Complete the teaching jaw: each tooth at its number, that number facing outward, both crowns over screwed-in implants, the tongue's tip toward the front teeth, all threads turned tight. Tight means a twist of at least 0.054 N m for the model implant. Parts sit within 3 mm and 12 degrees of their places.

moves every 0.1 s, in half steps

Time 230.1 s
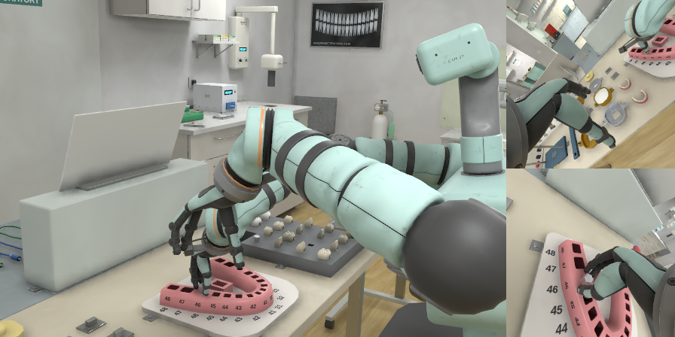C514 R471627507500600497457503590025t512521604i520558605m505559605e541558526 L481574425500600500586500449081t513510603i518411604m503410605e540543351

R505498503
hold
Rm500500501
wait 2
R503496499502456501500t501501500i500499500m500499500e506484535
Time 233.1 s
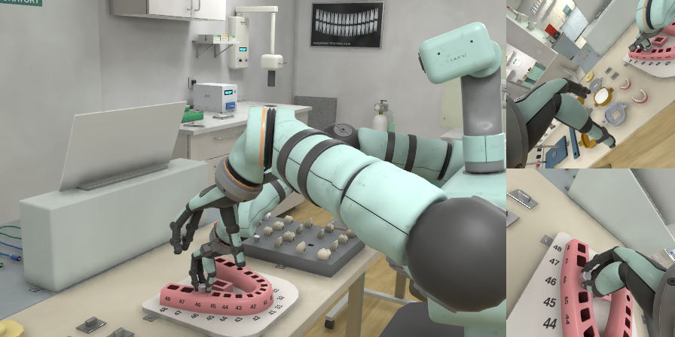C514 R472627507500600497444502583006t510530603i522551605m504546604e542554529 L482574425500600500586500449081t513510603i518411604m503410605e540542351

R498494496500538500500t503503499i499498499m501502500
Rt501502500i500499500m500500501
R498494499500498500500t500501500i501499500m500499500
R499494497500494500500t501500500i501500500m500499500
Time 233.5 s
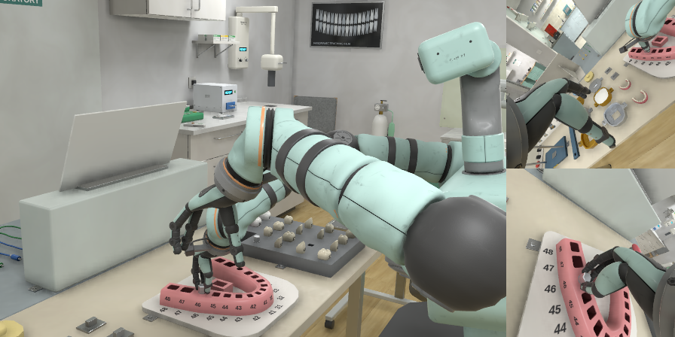C514 R472627507500600497458503591009t509528604i521551605m504548605e542556524 L481574426500600500586500449081t513510603i518411604m503410605e539542351

R499496497t501500500i501502500m500500499
Rt501499499i500503500m500501499
Rt501498499i500504500m500502499
R503496499t503493500i499506500m500508500
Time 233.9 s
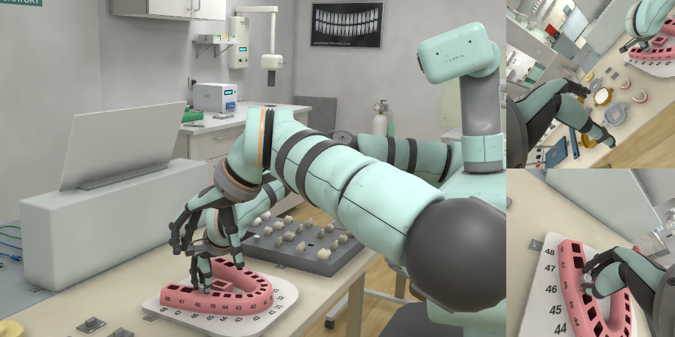C514 R471627507500600497457503590014t509526603i522554605m504550604e542556525 L481574425500600500586500449081t513510603i518411604m503410605e540542351

R503496499500474500500t504494501i499504500m500508500
R503496502501430503500i499502500m501507500
R505496503499402504500t502499501i499500500m501502501
R506496502498392503500
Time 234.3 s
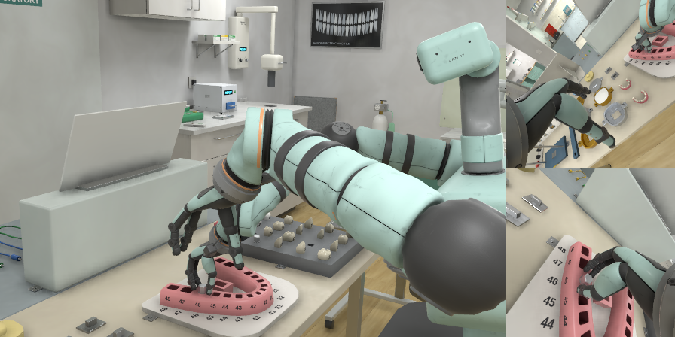C514 R471627507500600497422501562025t512520604i521558605m505558605e544553537 L481575425500600500586500449081t513510603i518411604m503410605e540542351

R504496501499390502500e527518594
R502498501501390503500
R502498501499394504500
R502496501498402503500
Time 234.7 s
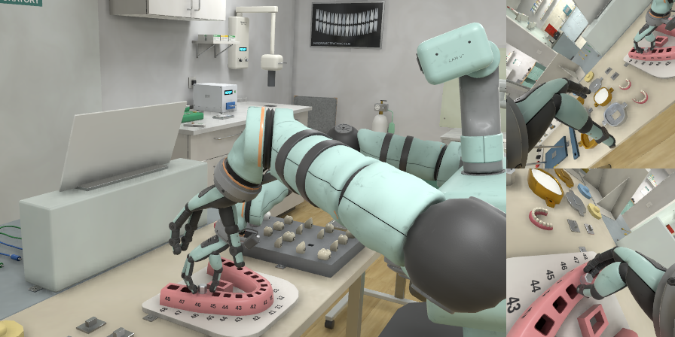C514 R472627507500600498401500485024t513521605i520557605m505557605e549558555 L481574425500600500586500449081t513510603i518411604m503410605e540543351

R502496501498406503500t500504500i500497500m500496500e512578532
R501496503498400503500t500506500i500496500m500495500e506606506
R499498504499396502500i500495500m500494500
R502498504498400503500t500505500i500495500m500495500
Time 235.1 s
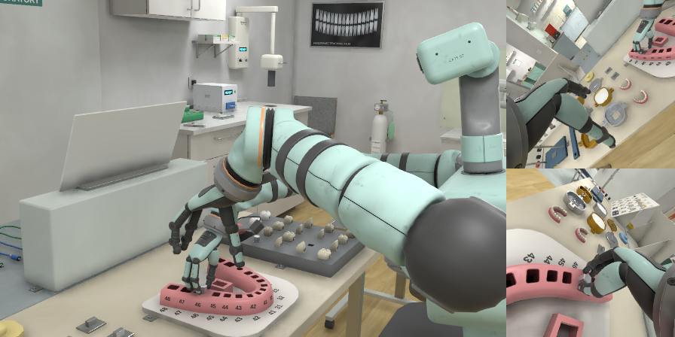C514 R471627507501600499438499421016t513525605i520554605m505553606e550576556 L481574426500600500586500449081t513510603i518411604m503410605e540542351

R503498499498408503500t500505499i499499500m500498499
R504498498499462502500t501517493i498493497m500493496
R507498497501538498500t503526488i498488495m499489494
R507498500499582497500t503526487
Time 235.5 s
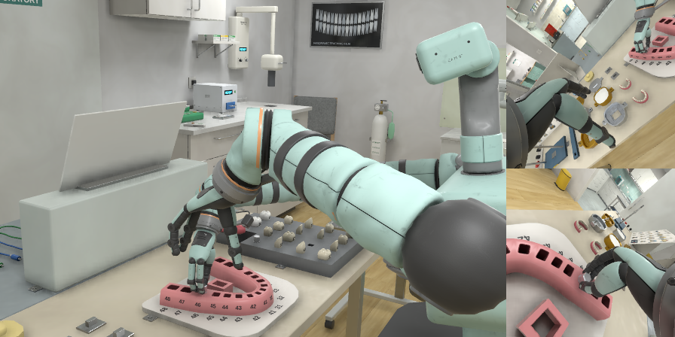C514 R471627507500600498459498409009t512529604i519551604m505548603e548579551 L481575425500600500586500449081t513510603i518411604m503410605e540542351

R506496499498598499500t506530484i498487495m499489494e523450563
R505496496498602499500t507530483i497486494m500487493
R505496496497600498500t508530484i497484494m500486493
R505496496498596496500t509528486i497485494
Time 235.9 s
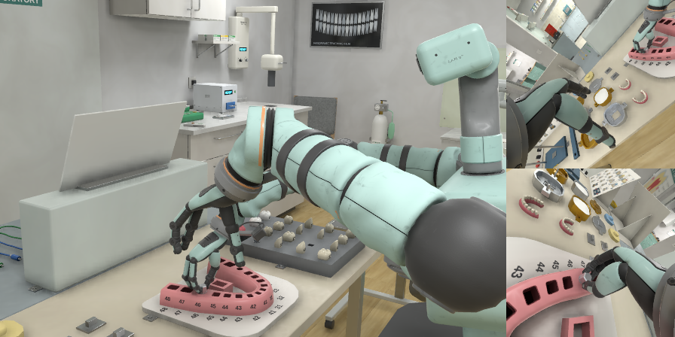C514 R471627507500600497408499461006t508531603i520550604m505550604e551565559 L481574426500600500586500449081t513510603i518411604m503410605e540543351

R505496496499600497500t510525488i498488495m500488494
R502496497499608497500t512520491i498491496m502492496
R501496498499612497500t510514495i498494498m503495498
R502496497499612497500t509508498i497495499m501496499
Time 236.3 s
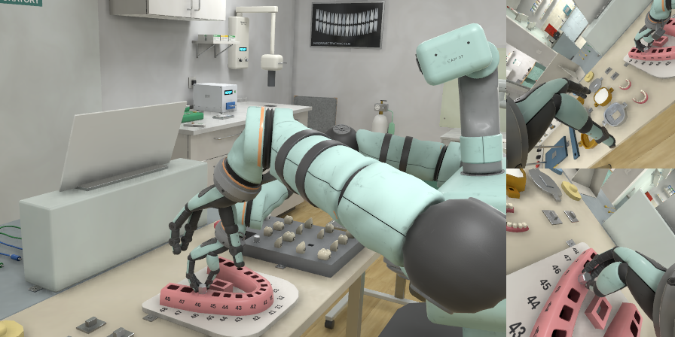C514 R471627508500600496408502539000t505536601i521550604m505546603e546556547 L481574426500600500586500449081t513510603i518411604m503410605e540543351

R503494492501610498500t509504500i498497499m500499500e471496388
R501494491502606497500t509502500i499497499e477510382
R501494491504572498500t509501501m500499500
R500494493503532499500t509499502i500498500m500500501
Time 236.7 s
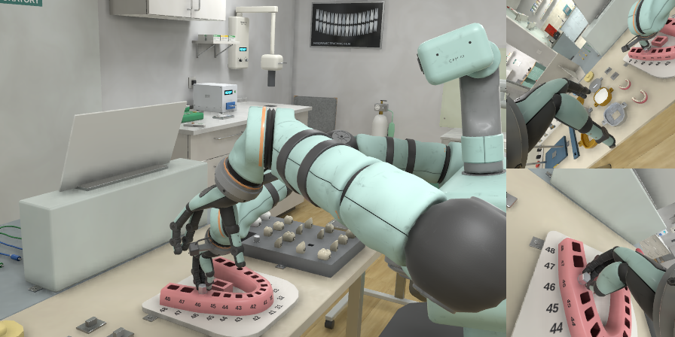C514 R472627507500600497455503589001t505536601i520551605m505547604e542557527 L482574425500600500586500449081t513510603i518411604m503410605e540543351

R498494496502508501500t508497502i500499500m500502501
R498496496501496503500t508491502i500503500m500507501
Rt508486502i500507500m500511501
R499496497500498500500t508487502i500507500
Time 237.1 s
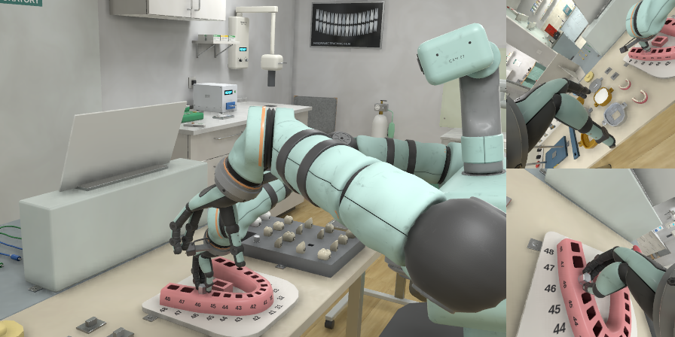C514 R472627507500600497456503590014t508527604i520554605m505553605e541557526 L482574426500600500586500449081t513510603i518411604m503410605e540543351

Rt506491501
Rt502496500
Rt500499500
hold
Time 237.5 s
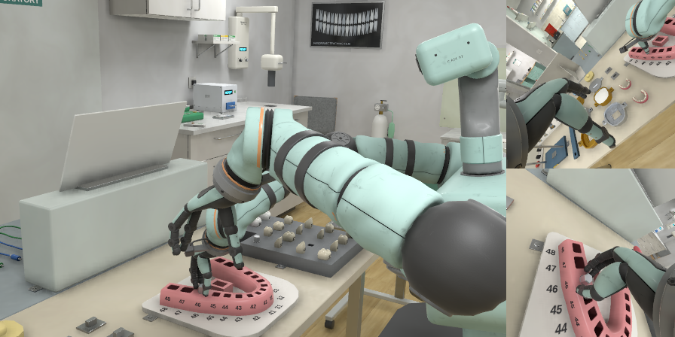C514 R471627507500600497456503590027t513519604i520559605m505558605e541557526 L481574425500600500586500449081t513510603i518411604m503410605e540543351

R504486501t499500500i500501500m500502500
R503466499
R506448509500496500500
R513440528500484500500
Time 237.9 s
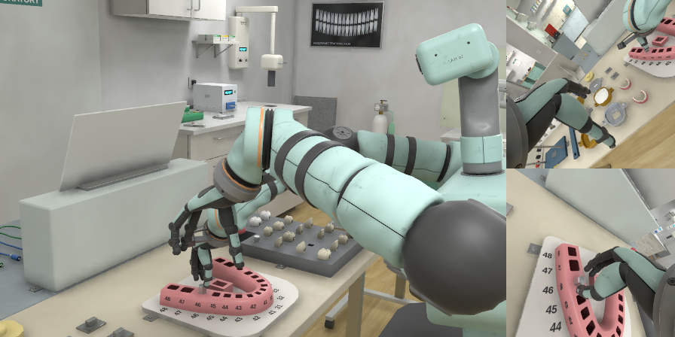C514 R472621507500600497455503589028t513520604i520560605m505560605e542553528 L481575425500600500586500449081t513510603i518411604m503410605e540543351

R519444548500474500500
R525460564500468500500
R528476574500466500500
R531486577500464500500
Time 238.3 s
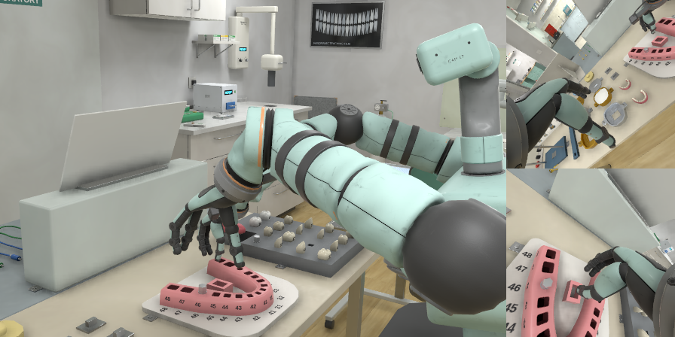C514 R476612520500600497436502577028t513520604i520560605m505560605e549544547 L481574426500600500586500449081t513510603i518411604m503410605e540543351

R529492576500464500500
R529496576502466501500
R531498577503466499500
R529496579501466498500
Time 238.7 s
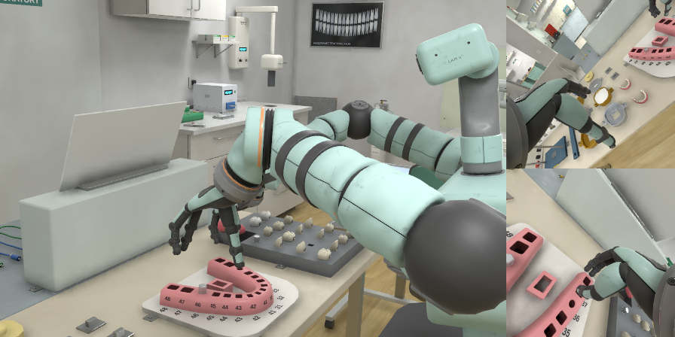C514 R482612537500600499417500556028t513520604i520560605m505560605e560545567 L481574425500600500586500449081t513510603i518411604m503410605e540543351

R529498579500466500500
R531498577500466500500
R529498576500464500500
R529496576500464500500e565512547
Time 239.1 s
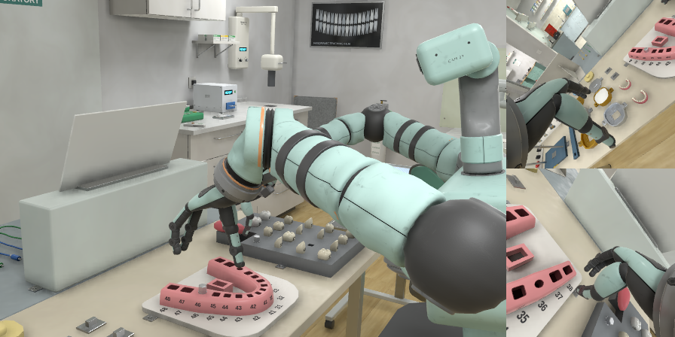C514 R488612554500600499405500532028t513520604i520560605m505560605e575549582 L481574425500600500586500449081t513510603i518411604m503410605e540543351

R531496577500466500500
R531498577500466500500
R528500578500464500500
R528504578502464501500
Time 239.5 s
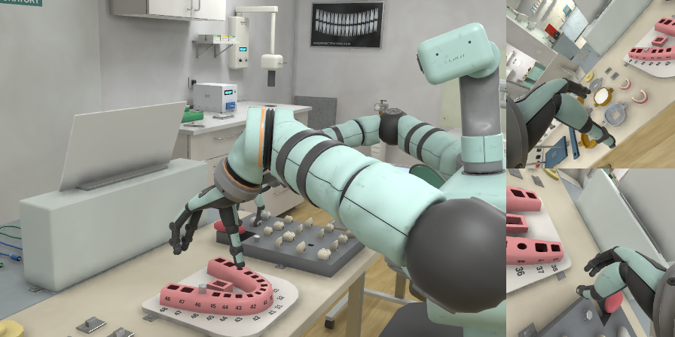C514 R494612572500600499400500506028t513520604i520560605m505560605e588552589 L481574425500600500586500449081t513510603i518411604m503410605e540543351

R528510574502466501500
R526520567502466501500
R520528554502472501500
R514534533500482500500
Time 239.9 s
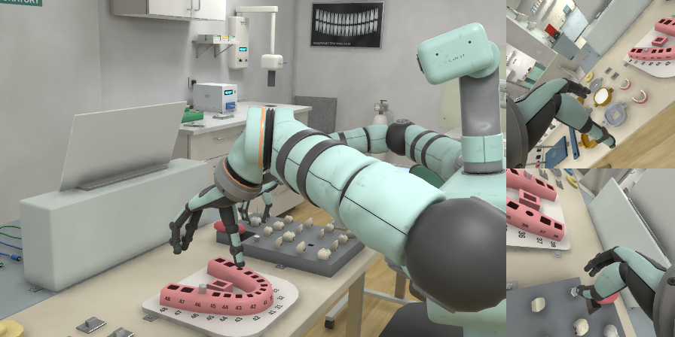C514 R499616586500600500402500482028t513520604i520560605m505560605e594560593 L481574426500600500586500449081t513510603i518411604m503410605e540543351

R507528514500490500500
R503512502
R503500499503498499500
hold
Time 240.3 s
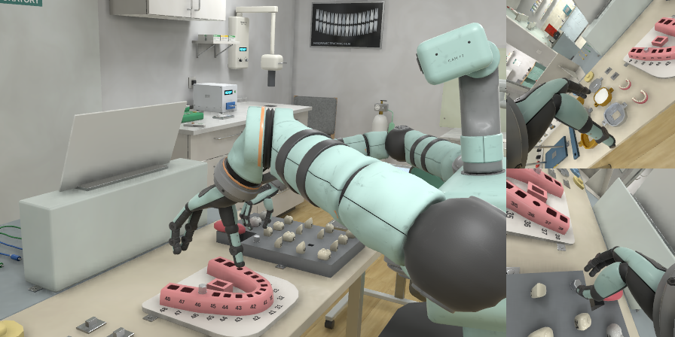C514 R500620588500600500403500477028t513520604i520560605m505560605e594563593 L481574426500600500586500449081t513510603i518411604m503410605e540543351

R501496498500500500500
hold
hold
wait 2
R502496497
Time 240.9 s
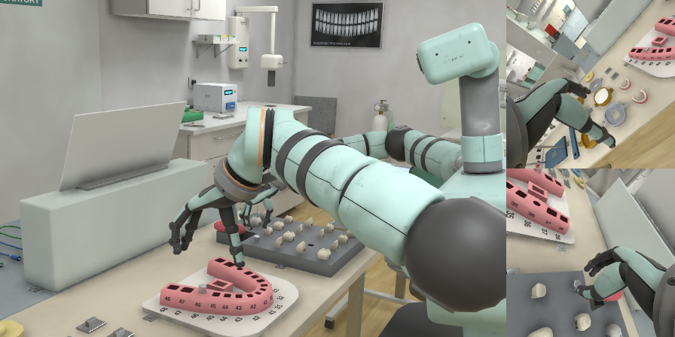C514 R500620588500600500403500477028t513520604i520560605m505560605e594563593 L481574426500600500586500449081t513510603i518411604m503410605e540543351

hold
hold
R503512499
R502528501500498500500
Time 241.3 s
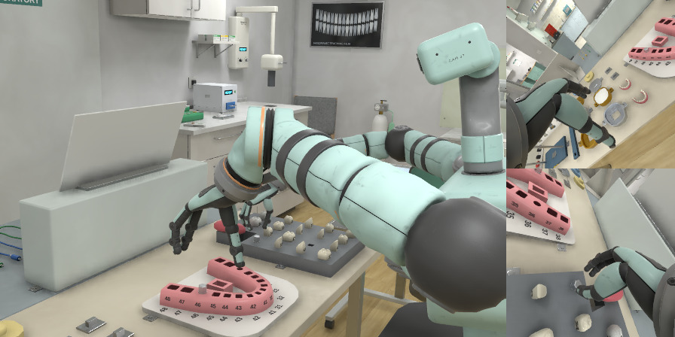C514 R500622588500600500403500477028t513520604i520560605m505560605e594564593 L481574426500600500586500449081t513510603i518411604m503410605e540543351

R502530501
R503528499t500502500i500498500m500497500
R503520499t500504500i500496500m500495500
R503514499i500496500
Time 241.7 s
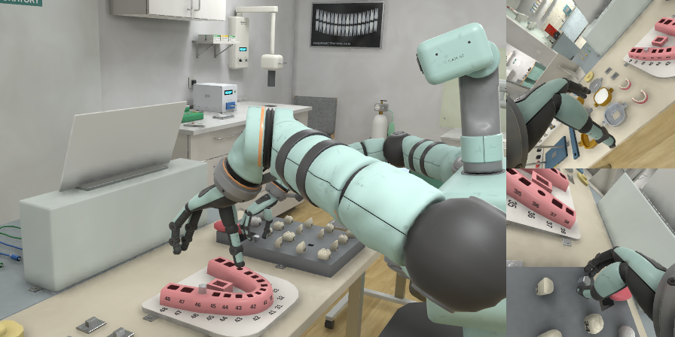C514 R500628588500600500403500476025t513521604i520558605m505558605e593567593 L481574426500600500586500449081t513510603i518411604m503410605e540543351

R503506499t500504500i500496500m500495500
R503502499t500504500i500495500m500495500e494498498
hold
Rt500503500i500496500
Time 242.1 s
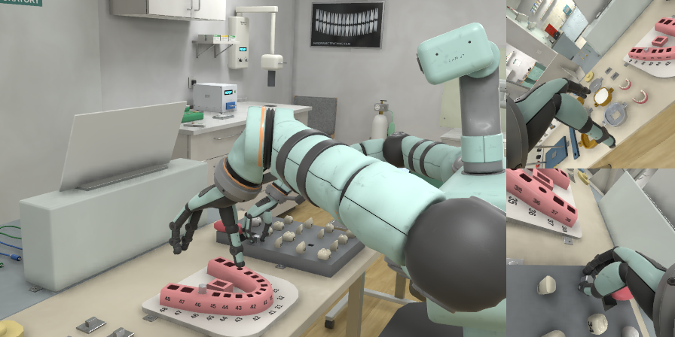C514 R500630588500600500403500476015t513525604i520553605m505552605e593567593 L481574426500600500586500449081t513510603i518411604m503410605e540543351

Rt500507498i499497499m500496498
Rt502522491i498490496m500489494
R503492499t504533483i497484493m499483491
R503474499t503529485i498487494
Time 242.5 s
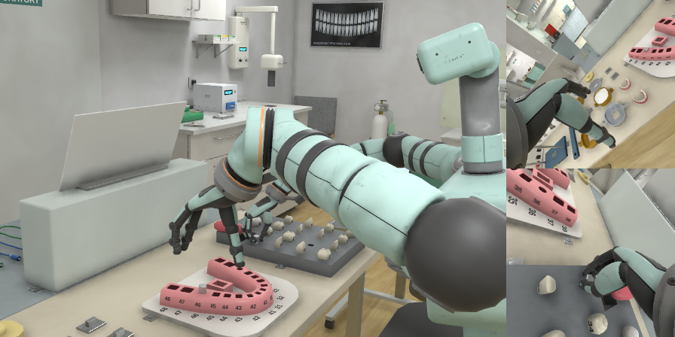C514 R500629588500600500403500476007t514530603i519548604m505552605e593567593 L481574426500600500586500449081t513510603i518411604m503410605e540543351

R501452498500498500500t502525488i499489496
R502436494500492500500t501516493i500492497m502486494
R502430487500486500500t499512495i500495498m503486494
R498438475500476500500t497508497i499498499m503490495
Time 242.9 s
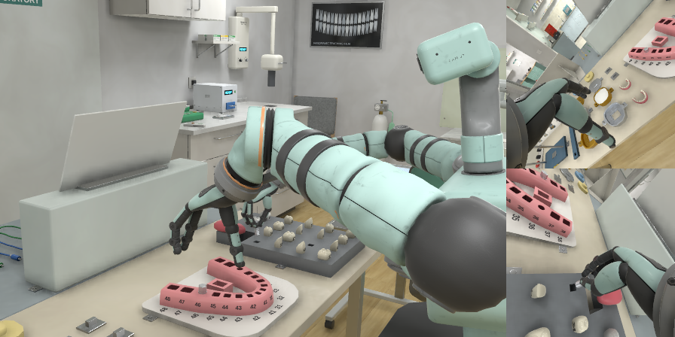C514 R500617587500600500404500470003t515533602i520545603m504553606e594562593 L481574426500600500586500449081t513510603i518411604m503410605e540543351

R494452462500468500500t497504499i499501501m501491496
R493464452500464500500t496501499i500503501m501492496
R492472447500464500500t497500500i500505502m501493497
R492480442500464500500t498499500i501506502
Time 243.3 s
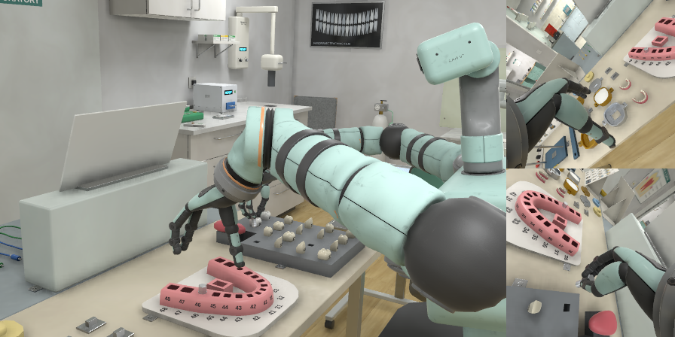C514 R498609577500600500415500447006t512531603i519545603m505554606e590562591 L481574426500600500586500449081t513510603i518411604m503410605e540543351

R492486440500464500500t499501500m500490496e467502485
R492488440498464499500t500505499i500500499m500492497e462500482
R491490441498464499500t501508498i499497499
R491494441500464500500t501509497
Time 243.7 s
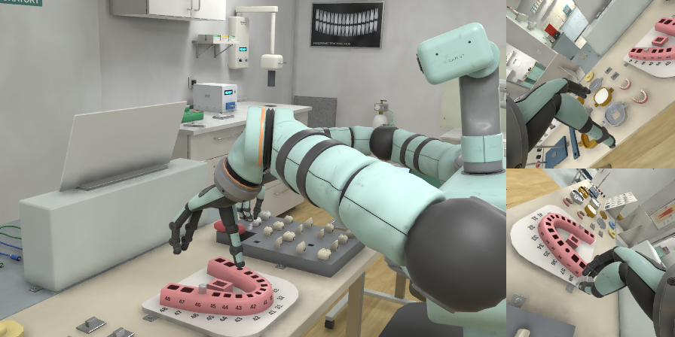C514 R496607564500600500433500425010t512527604i520548604m505551605e582562588 L481574426500600500586500449081t513510603i518411604m503410605e540543351

R493496441500464500500t501511497i499497500m500492497
R492496442500466500500
R491498441499466502500t500510497i500498499
R492504442499464502500t499509497
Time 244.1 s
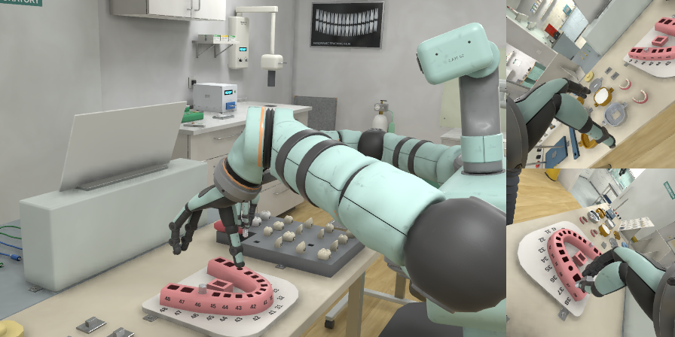C514 R493607551500600500456500410008t513528604i519547604m506551606e573564583 L481574425500600500586500449081t513510603i518411604m503410605e540543351

R494512443500464500500t499506498i501500500m499494497
R493524448500468500500t499505499i500501501m499494498
R496534459500474500500
R498538475500484500500
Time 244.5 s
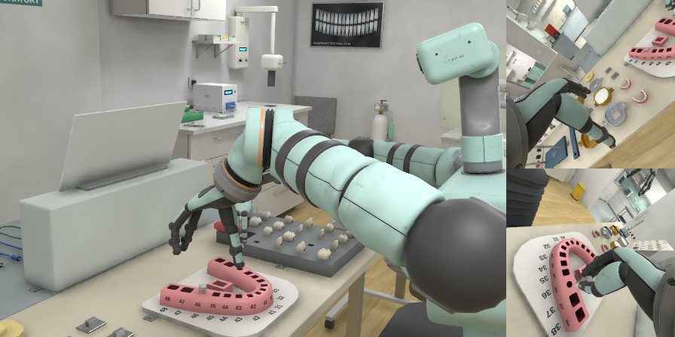C514 R491613539500600500479500402009t513528604i519548605m506551606e565569576 L481575425500600500586500449081t513510603i518411604m503410605e540543351

R500536488t499504499i500501500m500495498e490516489
R504520498t499502499
R504504501i500502500m500496498
Rt500501499
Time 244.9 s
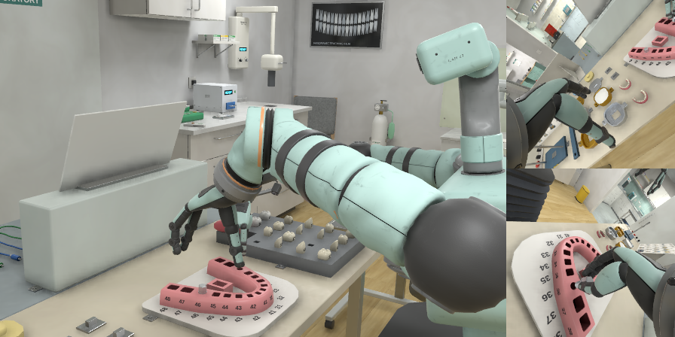C514 R491618538500600500482500402011t512526604i519549605m506551606e564571575 L481574425500600500586500449081t513510603i518411604m503410605e540543351

Rm499497499
R503498499t501506499i500499500m499496499
R503510499499500502500t501512497i500496499m499494498
R504520501498500503500t502518495i499493498m499491496
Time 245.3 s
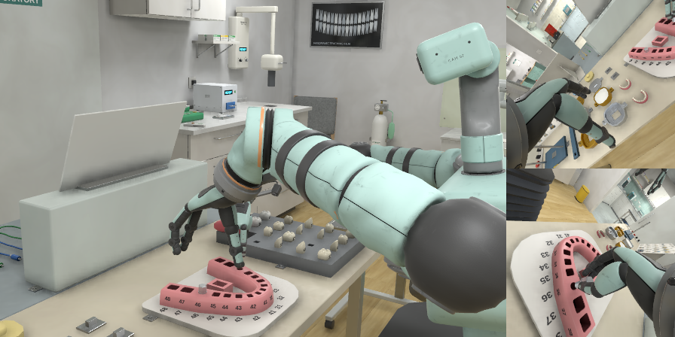C514 R491619538500600500482500402010t513527604i519549605m505551606e564572575 L481574425500600500586500449081t513510603i518411604m503410605e540543351

R506522502498500503500t501517494m500490495
R504520501496500502500t500511496i500498499m500492496
R503516499t499506498i500500499m500493497
R503510499t498501500i501502501m500495498
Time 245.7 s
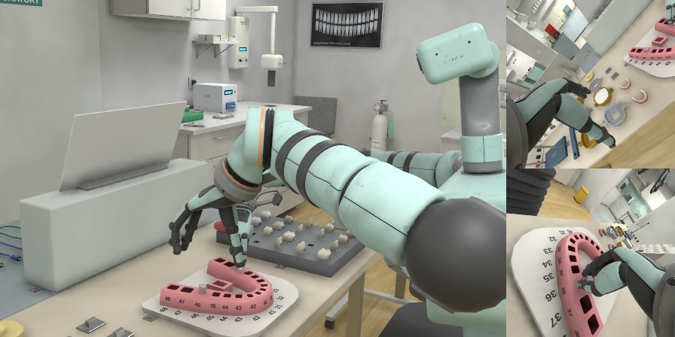C514 R491624538498600497482497402008t514529604i519547604m505551606e565576575 L481574425500600500586500449081t513510603i518411604m503410605e540543351

Rt498500500i500502501m500496498
R503498499t497502499
hold
Rt498503499i500501500
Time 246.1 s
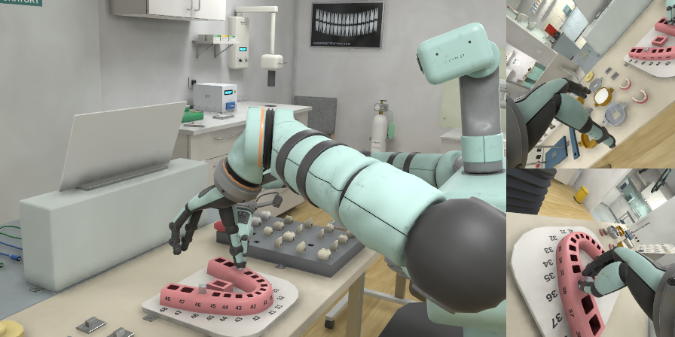C514 R491625537498600498482497402011t514526604i519549605m506550605e565576575 L481574425500600500586500449081t513510603i518411604m503410605e540543351

R502498501500508500500
R502498501500548500500t499507498i500499499m500496498
R501498503499588497500t499510497i500497499m499494498
R502498504498602499500t500513496i499496498m499493497e546448540
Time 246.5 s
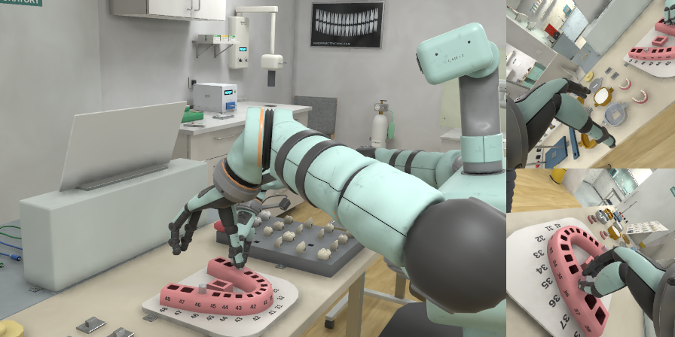C514 R491625538499600499449498414010t513527604i519548604m506551605e570573580 L481574425500600500586500449081t513510603i518411604m503410605e540543351

R502498504498604499500t500515495i499495498m499490496
R502498501496598499500
R502498501496590499500t499513496
R503498502497590498500t499512496m500490496e489486491
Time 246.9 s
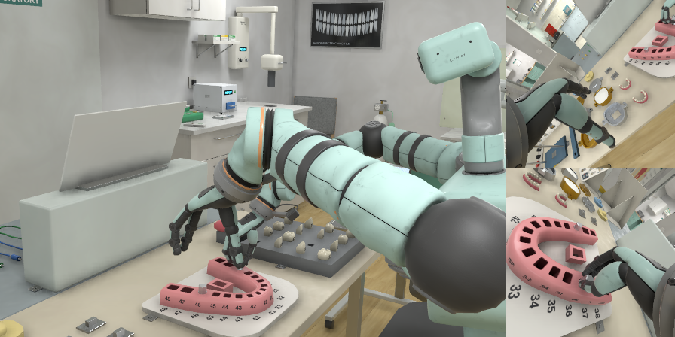C514 R490625537499600498404498471008t514529604i519547604m505551605e573558582 L481575425500600500586500449081t513510603i518411604m503410605e540542351

R502498504499600497500t499511496i500497499m500491496
R502498504498608499500t498508497i500498499
R502498504498612499500t498507498i500498500m499492497
R502496504499612497500t499504499i500499500m499495499
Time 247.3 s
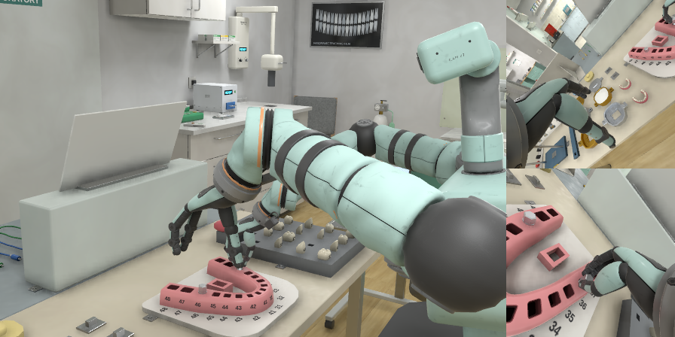C514 R490625538498600496412500548009t514529604i520548604m506552605e565557575 L481575425500600500586500449081t513510603i518411604m503410605e540542351

R502496504499610497500t500501500m500499500
R505496503501588498500t500499500i500501500m500501500
R506496502503546499500i499502500m500502500
Rt499498500i499502500m500502500
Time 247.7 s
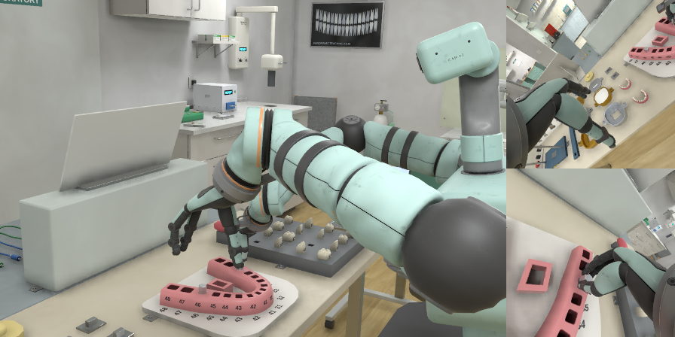C514 R490625538497600497456501590012t515527604i520550605m506553606e555553563 L481575425500600500586500449081t513510603i518411604m503410605e540542351

Rt499498500i499502500m500503500
Rt499495500i500506500m500505500
R502496501501478498500t499495500i500507500m500504500
R503498499500436500500t499496500i500507500
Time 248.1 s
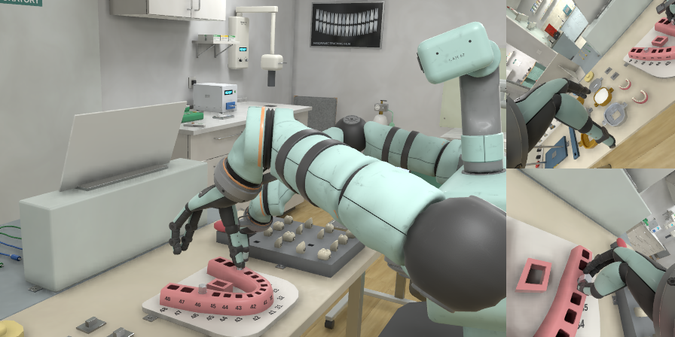C514 R490625538498600498451501587021t514523604i520555605m506557606e556554564 L481574425500600500586500449081t513510603i518411604m503410605e540542351

R503500499501404503500i500503500e554526571
R503498502502392504500
R503496502501390503500i500499500
R504498501501388503500m499499499
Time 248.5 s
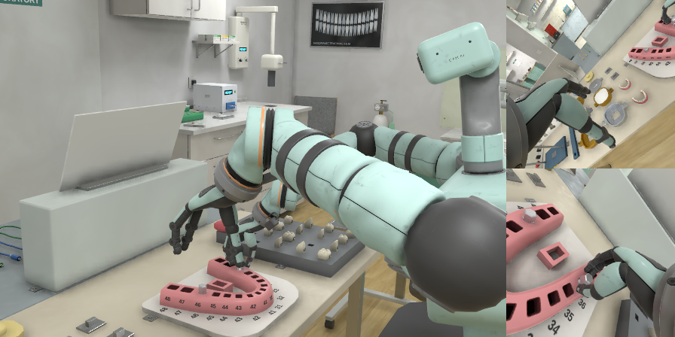C514 R490625538499600498404500528025t513521604i520558605m506558606e568559578 L481574426500600500586500449081t513510603i518411604m503410605e540542351

R504498501501392503500
R502496501499400504500
R499494502499406504500t500503500i500499500m500497500
R498494503501404503500t500505500i500497500m500496500
